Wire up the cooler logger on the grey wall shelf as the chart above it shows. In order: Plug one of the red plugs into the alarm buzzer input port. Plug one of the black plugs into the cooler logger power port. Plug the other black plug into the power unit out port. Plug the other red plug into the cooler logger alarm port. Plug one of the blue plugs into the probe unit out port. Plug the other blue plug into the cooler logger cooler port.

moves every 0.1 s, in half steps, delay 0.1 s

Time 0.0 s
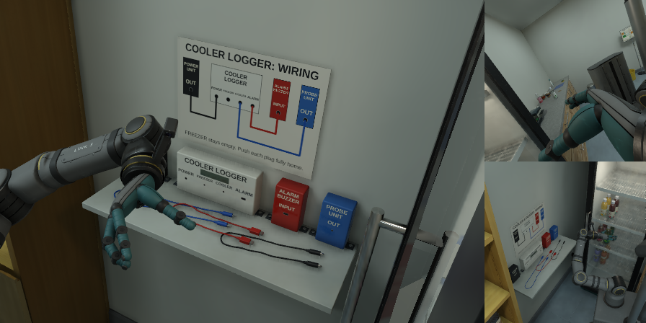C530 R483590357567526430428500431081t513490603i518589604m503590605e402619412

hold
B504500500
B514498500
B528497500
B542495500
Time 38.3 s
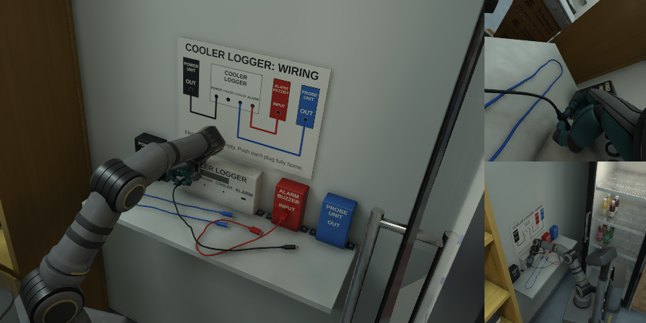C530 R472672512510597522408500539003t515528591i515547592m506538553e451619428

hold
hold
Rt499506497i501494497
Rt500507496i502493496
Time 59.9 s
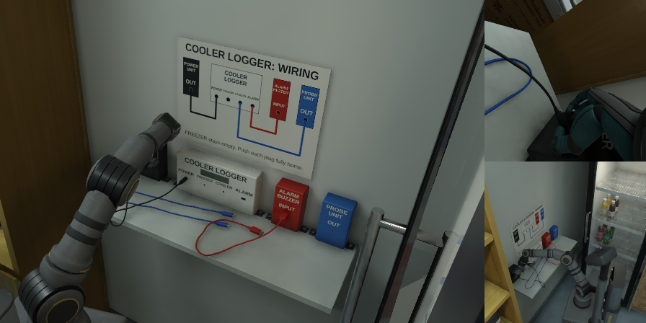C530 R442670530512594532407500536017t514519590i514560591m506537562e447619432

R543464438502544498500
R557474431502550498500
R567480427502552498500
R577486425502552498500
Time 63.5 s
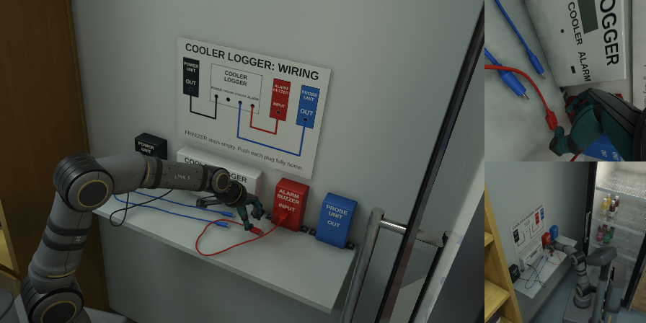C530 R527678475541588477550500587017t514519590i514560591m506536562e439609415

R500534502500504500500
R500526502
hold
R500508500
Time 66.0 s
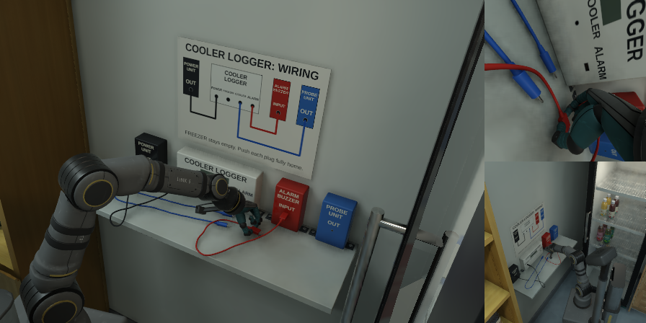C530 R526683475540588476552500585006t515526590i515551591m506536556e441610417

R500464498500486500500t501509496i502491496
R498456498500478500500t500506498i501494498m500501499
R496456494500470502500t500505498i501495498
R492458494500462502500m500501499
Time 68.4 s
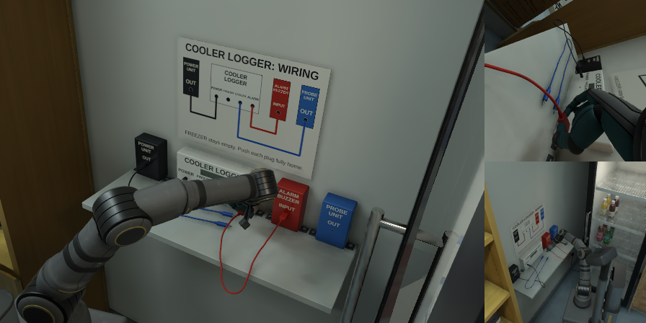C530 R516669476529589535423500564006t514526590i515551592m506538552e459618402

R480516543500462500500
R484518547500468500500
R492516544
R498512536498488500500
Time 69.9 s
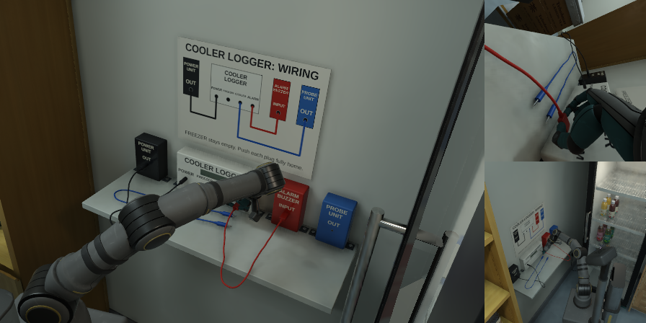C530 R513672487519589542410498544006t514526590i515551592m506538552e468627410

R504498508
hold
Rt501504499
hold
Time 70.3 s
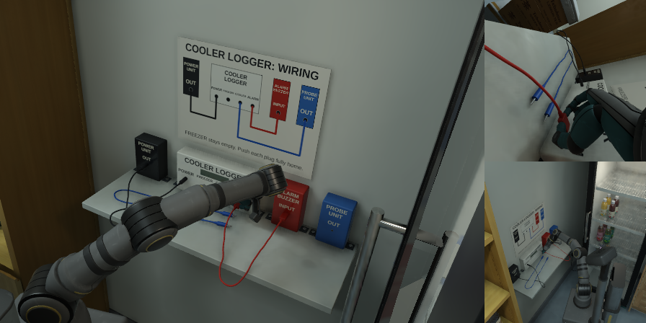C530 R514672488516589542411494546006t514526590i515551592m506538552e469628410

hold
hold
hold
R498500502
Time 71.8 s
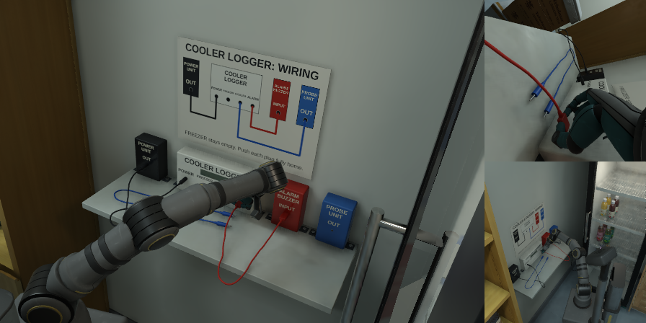C530 R515672489518589541411497545006t515525591i515551592m506538552e470629412

R498500506
R498500506
R496500506
R496500506
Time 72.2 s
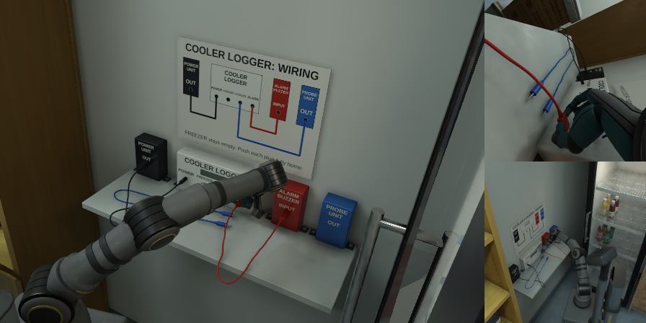C530 R515672490518589541411497545006t515525591i515551592m506538552e470629412

R496500506
hold
R500498504
R502500504i501493496
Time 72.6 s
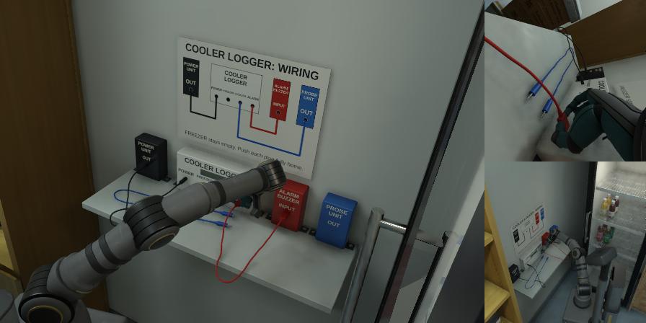C530 R514672490519589541411497546006t516525591i515551592m506538552e470629413

R506500502t499508496i501491495
Rt500510496i502490495
Rt500511495i502489494
R504500502t500513494i502488493
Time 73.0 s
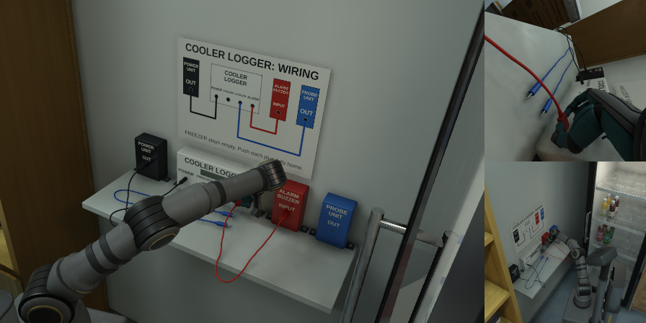C530 R515672491518589541411497545006t516525591i515550592m506538552e470630413

Rt500514493i502487492
hold
hold
hold
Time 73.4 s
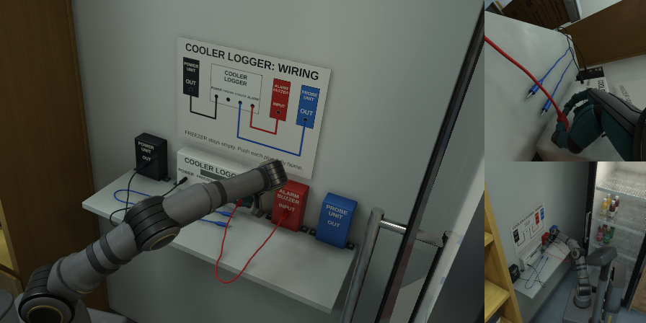C530 R515672490519589541411497546006t516526591i520550592m506538552e470630413

hold
hold
hold
R498500500t503514493
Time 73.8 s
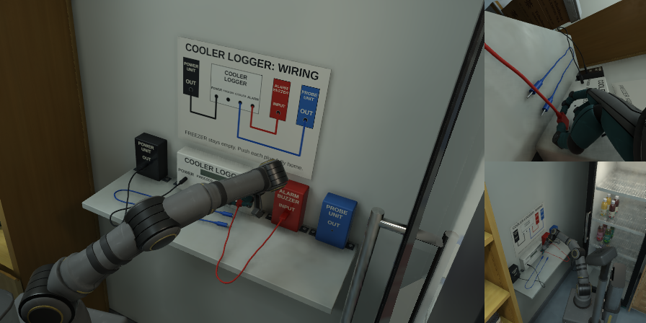C530 R515672490519589541411497546006t514525591i521549592m506538552e470630413

R496500496
R494502492
R495502488t504510495i496490494
R495500488t503507497i495494496
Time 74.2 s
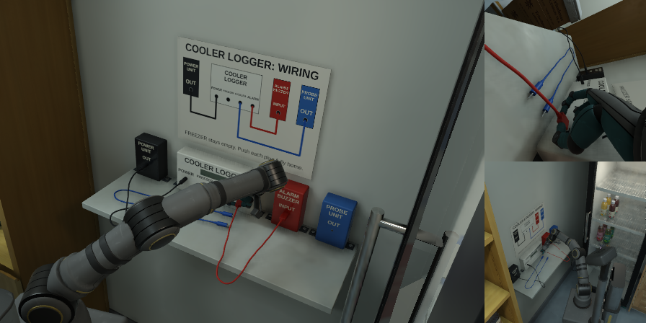C530 R515672490519589541411497545006t514526591i521550592m506538552e470629413

R496500490t503507497
R496500494i498494497
hold
hold
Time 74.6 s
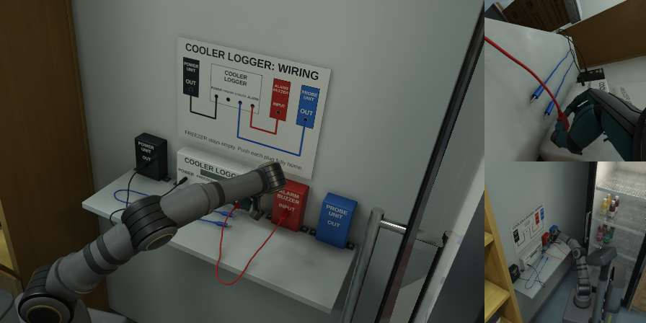C530 R514672488519589541411497545006t517525591i515550591m506538552e469628411

hold
R500498500498496500500
R500498498496492498500
R500498500494488494500
R500500500492486492500
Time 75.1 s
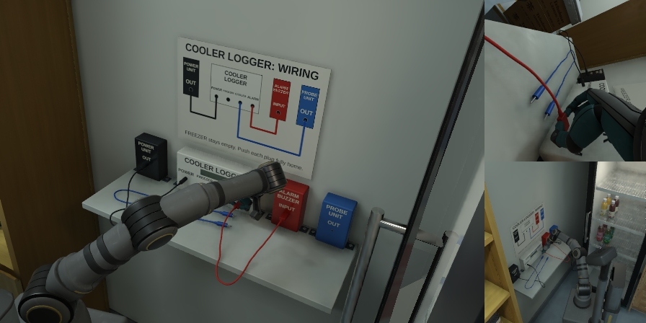C530 R514672488518589541410498544006t517525591i515550592m506538552e469628411

R500500502492488492500
R500500502494490494500
hold
Rt499507497
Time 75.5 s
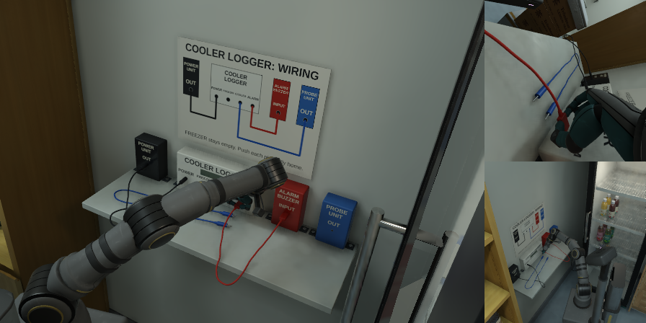C530 R514672488519590539408503538006t517525591i515550592m506538552e470629413

hold
hold
hold
R502498502502498500500
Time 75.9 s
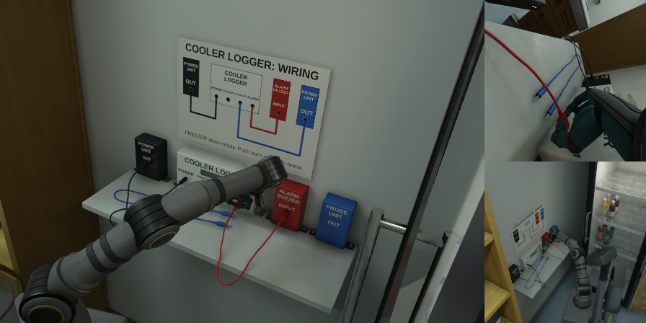C530 R514672488519590539407504537006t516525591i515551592m506538552e470630414

R504498504
R506498506504498500500
R506498508
R506500508
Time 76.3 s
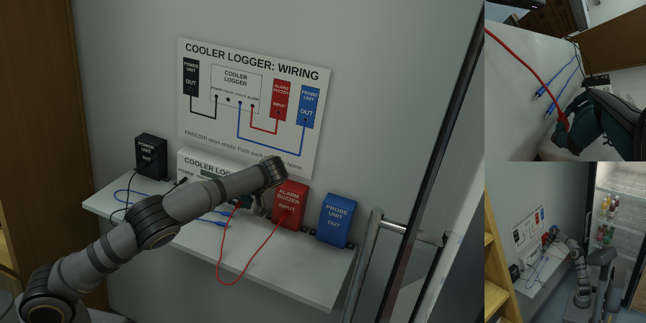C530 R515672488519590540407504536006t516525591i515551592m506538552e470630414

R504498508
R502500508
hold
R498500506
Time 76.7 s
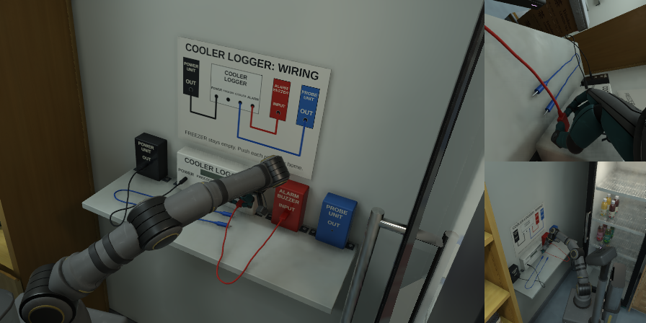C530 R515672490519589541407503536006t516525591i515551592m506538552e471631415

R496500506
R496500508
R496500508t499508497i501492496
Rt499507498i501493497
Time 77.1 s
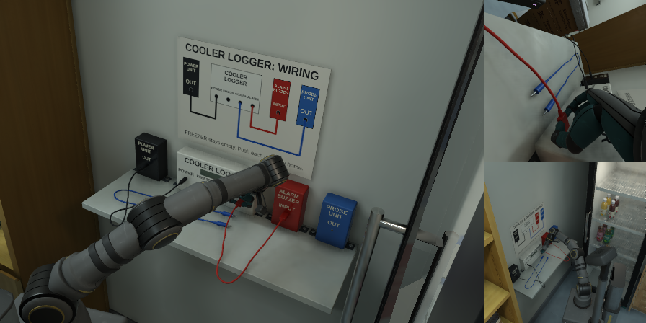C530 R515672490519589541407503536006t516525591i515551592m506538552e471631415

R500498504t499508497i502492496
R504500504t499510496i502491495
R506500502t499511495i502490495
Rt500512494i502489494
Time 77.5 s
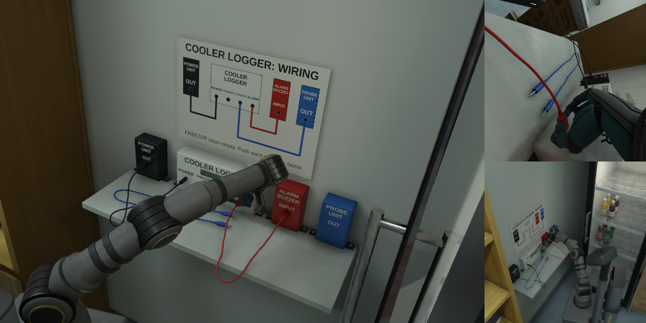C530 R515672490519589541407503536006t516525591i516550592m506538552e471631416

Rt500514493i502488493
hold
hold
Ri499488492
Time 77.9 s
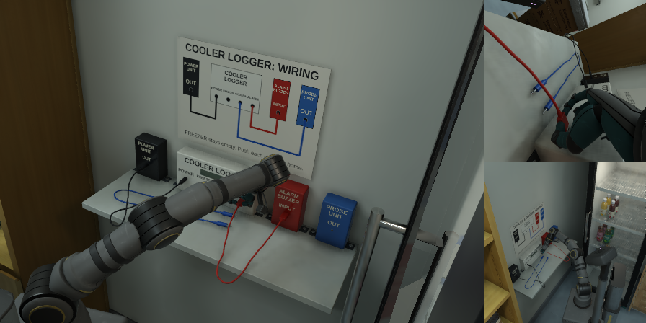C530 R516672490519589541407503536006t516525591i519550592m506538552e471632416

hold
hold
hold
hold
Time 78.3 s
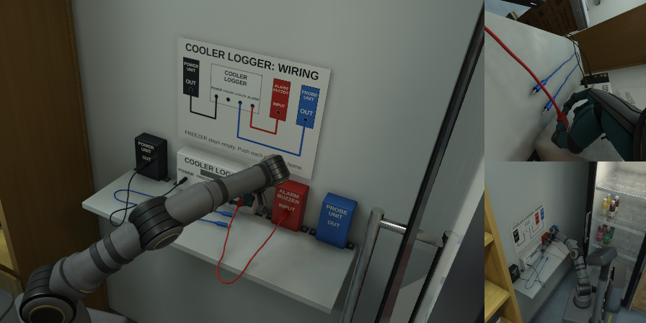C530 R516672490519589541407503536006t515526591i519550591m506538552e471632416

hold
R498502508500508500500t501516492i499486491
R495502512502518498500t502521488i500482487
R497502514t503522487i501481486
R499502514
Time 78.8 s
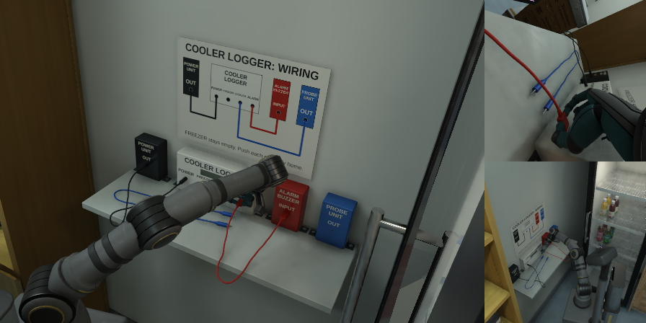C530 R515672491521589540409503540006t516526591i517550591m506538552e471631415

R501502512
R503502512500500500500
R503502512500498500500
R505502512
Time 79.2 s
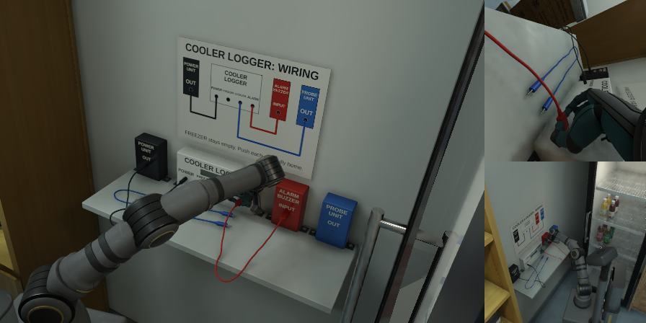C530 R515672492523589540410503543006t517525591i516550591m506538552e469629414

R505502514500498500500
R505502514500498500500
R505502514
hold
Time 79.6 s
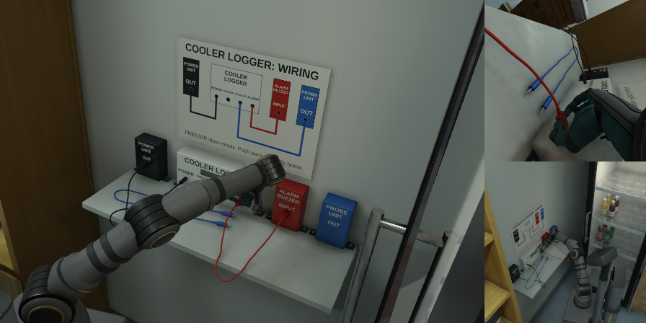C530 R515672492522589540409503542006t519525591i516550591m506538552e470630415

R505504514
R507502514
Rt497523487i504481487
hold
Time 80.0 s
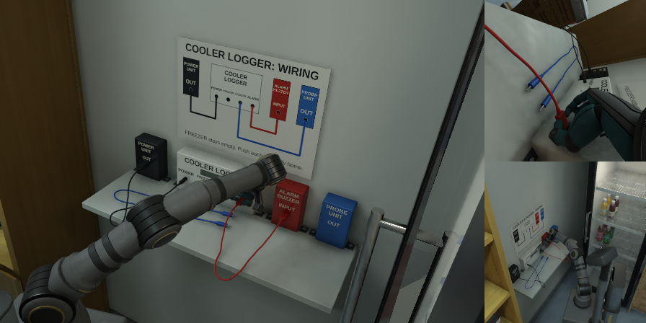C530 R516672493522589540409503542006t520525591i515550591m506538552e470631416

hold
hold
R506502510498492502500
R506502510496488502500
R506502510496488502500
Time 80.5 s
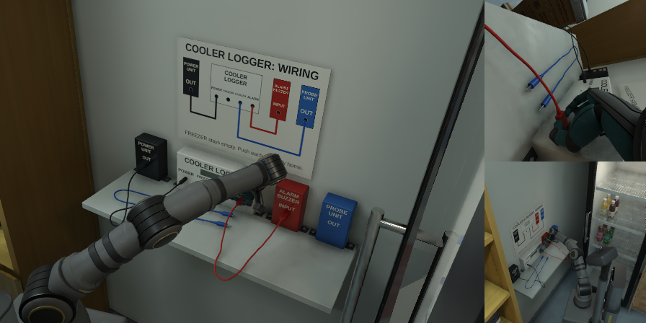C530 R516672493522589540409503541006t520526591i515550591m506538552e471632417

R506502510498492502500
hold
hold
hold
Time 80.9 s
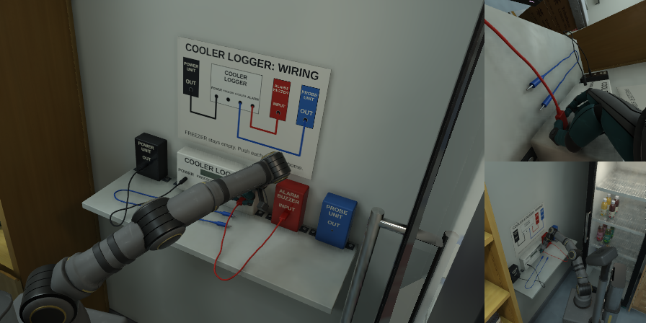C530 R516672493518590540407503536006t520526591i515550591m506538552e472635420

hold
R500504504
R498504500t498517490i503484490
R496504498t499506497i501494497
Rt500499500i500501500
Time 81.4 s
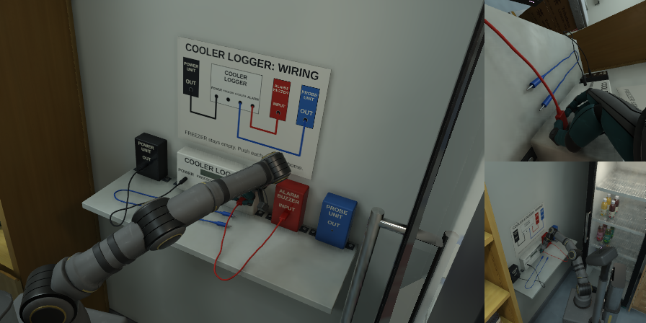C530 R516672493518590540407503536006t520526591i515550592m506538552e472635419

hold
Rt501498500i500503500
Rt500498500
Rt499494501i499506500m500500502
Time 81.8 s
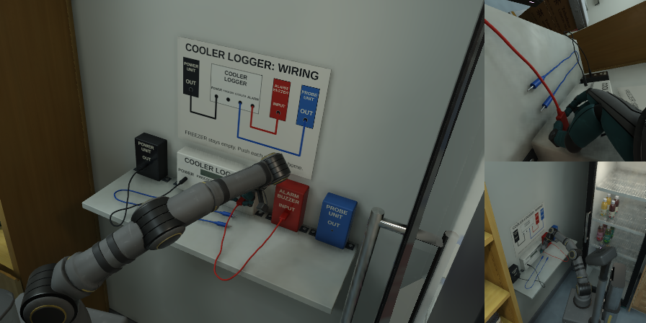C530 R516672493518590540407503536008t520524591i515552592m506538552e472634419

Rt496491501i499509500m500499505
Rt496494500i499507500m500498506
Rt496499499m500499506
R500498500t498505499i500498500m499500506
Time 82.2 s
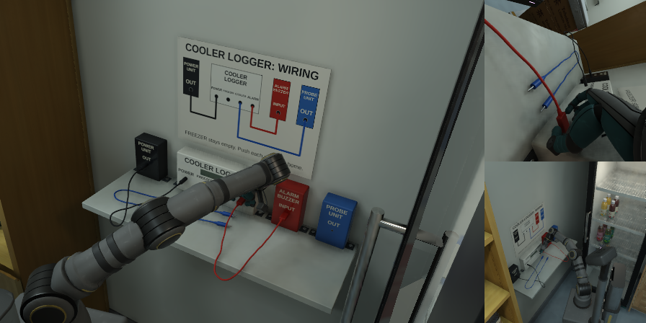C530 R516672493518590540407503536020t517516592i514560592m506536557e472634418

R498486498500504500500t499507498i501495498m499501503
R496474494500510500500t499502500i500498500m500501502
R492464490500520500500t499504499i500496499
R489462487500530500500t500509497i501491497m500500498
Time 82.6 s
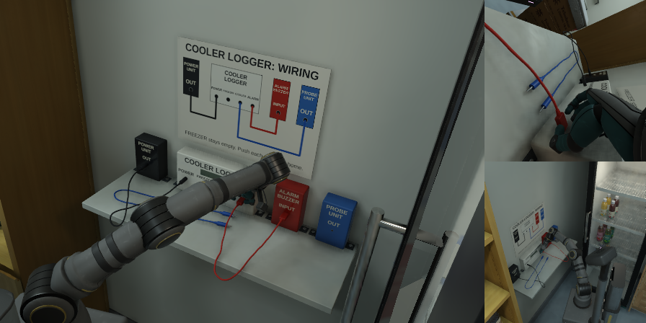C530 R515671493519590540407503538013t514521590i515557591m505537562e471633418

R487470487500538500500t500499500i500499500m500499500
R485482487502546500500i499504502m500500501
R483494487502550500500i499506502
R483502485502554500500t500498501
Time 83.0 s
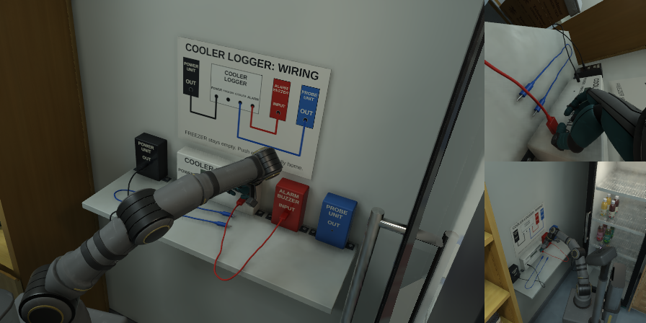C530 R514666490526590536415503553010t514523590i515555591m505536562e466625412

R483506485502554500500
R481508485500554500500
R481510485500552500500
R479512485500552500500
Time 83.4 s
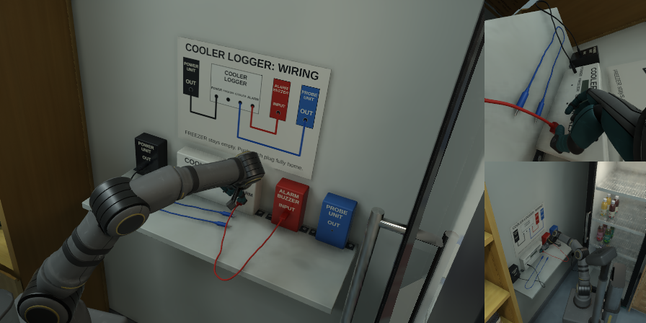C530 R512666488535589529433502575014t514521591i514558591m505537563e455616407

R481512483502554500500
R481512483502554500500
R481512483502554500500
R481510485500554500500
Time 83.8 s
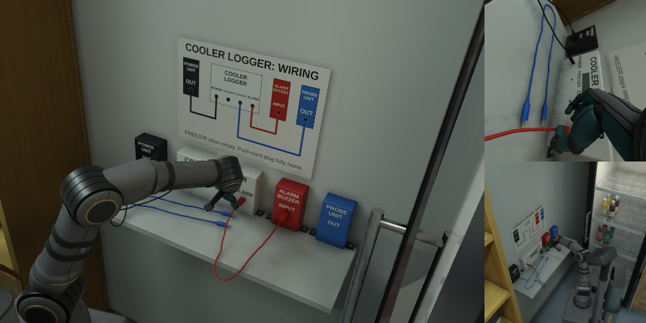C530 R509668485541589519457501590014t514521591i514558591m505537563e444610406

R481510487500554500500
R483510487500552498500
R485510487500552498500
R486510489502552498500
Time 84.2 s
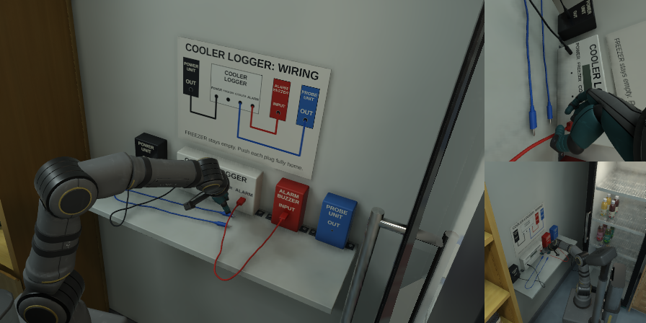C530 R506670482545589507484501599014t514521591i514558591m505537563e433607407

R488510491502550498500
R490512494502546498500
R492514496500538500500
R494516498500532500500
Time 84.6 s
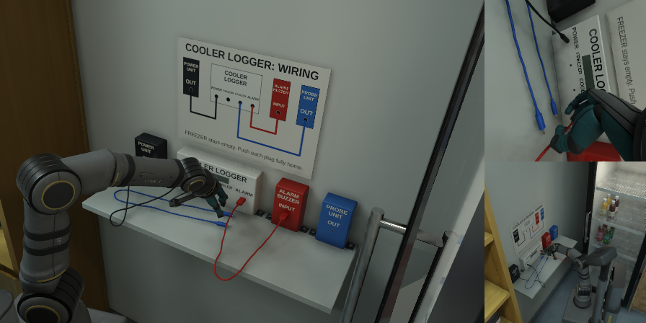C530 R504672480546589495510500599014t514521591i514558591m505537563e426606407

R496518500500524500500
R498516500500518500500
R500512500
hold
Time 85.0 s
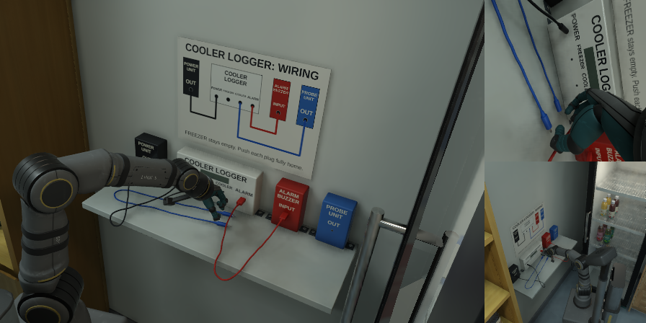C530 R503674480545589488525500597014t514521591i514558591m505537563e426606407

hold
hold
hold
R502508500500502498500
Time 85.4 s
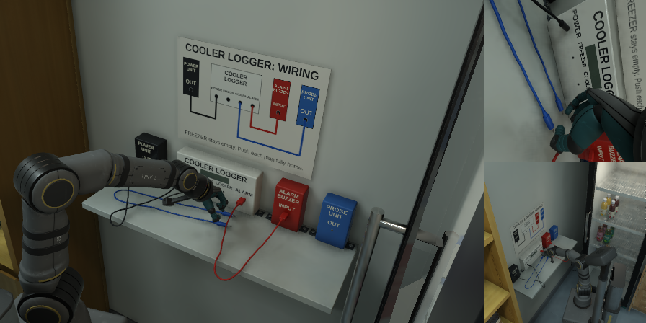C530 R503675480545589487527500596014t514521591i514558591m505537563e426606407

R506514498500504498500
R506526500
R506534500500504500500
R502538500
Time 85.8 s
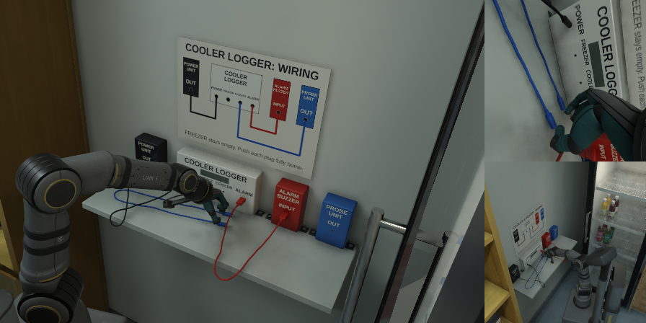C530 R504677479545588487528500596014t514521591i514558591m505537563e427606408

R502536500500502500500
R500528500
R500520500
R500512500
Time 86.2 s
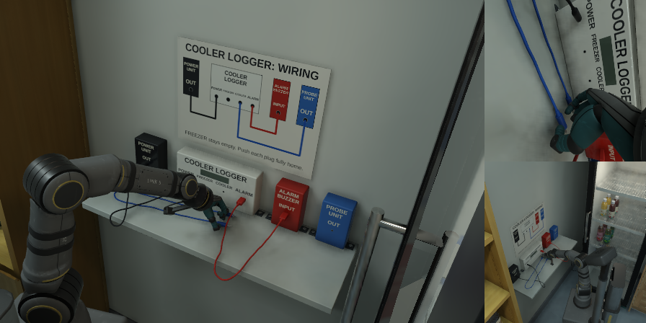C530 R504682479545588486529500596014t514521591i514558591m505537563e430606408

hold
hold
Rt500503500i500497500
Rt501505500i501495500
hold
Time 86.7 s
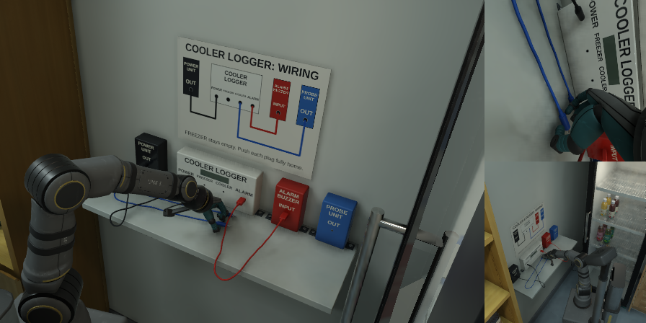C530 R504683479545588486529500596013t514521591i514557591m505537563e430606408

Ri501495500
Ri500496500
Rt500501500i500496501
Rt500502500i500496501
